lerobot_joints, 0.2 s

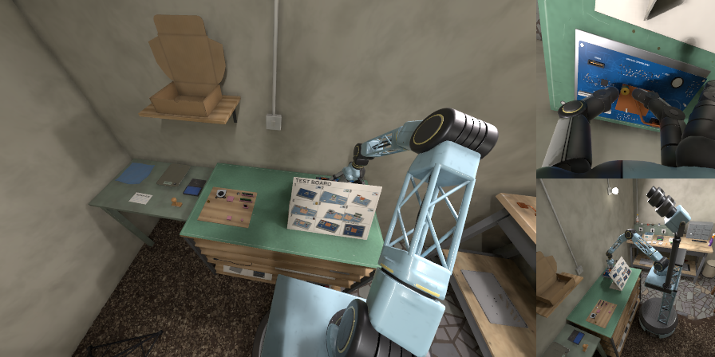R joints 16 55 17 86 -21 42 -99, 816 -63 892, 0 0 -100, -33 94 0, 22, tips 0 -24 176, 30 125 157, 0 21 178, -30 125 157. Torso joints 591. Base. Head 15 48. Camera 16 223 1741, 65 17 -74, 26 -97 0
{"j1.pos": 16.0, "j2.pos": 55.0, "j3.pos": 17.1, "j4.pos": 86.1, "j5.pos": -20.9, "j6.pos": 42.0, "j7.pos": -99.3, "grip.pos": 14, "thumb_x.pos": 0.0, "thumb_y.pos": -23.9, "thumb_z.pos": 175.9, "index_x.pos": 30.3, "index_y.pos": 124.6, "index_z.pos": 157.1, "middle_x.pos": 0.0, "middle_y.pos": 21.4, "middle_z.pos": 177.9, "ring_x.pos": -30.3, "ring_y.pos": 124.9, "ring_z.pos": 156.6, "t1.pos": 591.4, "forward.pos": 0.0, "left.pos": 0.0, "turn_left.pos": 0.0, "pan.pos": 14.9, "tilt.pos": 47.9}

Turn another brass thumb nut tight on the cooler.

{"j1.pos": 19.9, "j2.pos": 56.4, "j3.pos": 23.4, "j4.pos": 86.0, "j5.pos": -28.3, "j6.pos": 43.7, "j7.pos": -120.8, "grip.pos": 15, "thumb_x.pos": 0.0, "thumb_y.pos": -23.4, "thumb_z.pos": 175.8, "index_x.pos": 30.3, "index_y.pos": 124.0, "index_z.pos": 157.6, "middle_x.pos": 0.0, "middle_y.pos": 21.3, "middle_z.pos": 178.0, "ring_x.pos": -30.3, "ring_y.pos": 124.4, "ring_z.pos": 156.9, "t1.pos": 591.3, "forward.pos": 0.0, "left.pos": 0.0, "turn_left.pos": 0.0, "pan.pos": 14.9, "tilt.pos": 47.9}
